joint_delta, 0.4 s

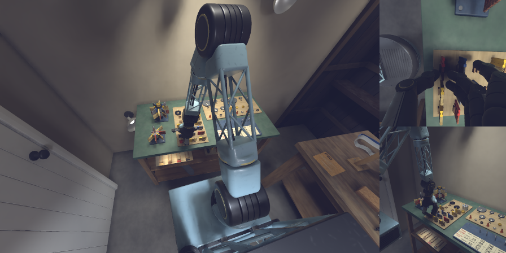R joints 2 37 8 132 16 5 -6, 549 75 57, 10 12 -99, 99 -11 9, 17, tips 0 -19 176, 30 79 178, 0 21 178, -30 19 178. Torso joints 559. Camera 13 184 904, 60 -16 -79, -26 -97 0

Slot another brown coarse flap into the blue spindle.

R496507498498499492500499t500500500i500501500m500500500r500500500
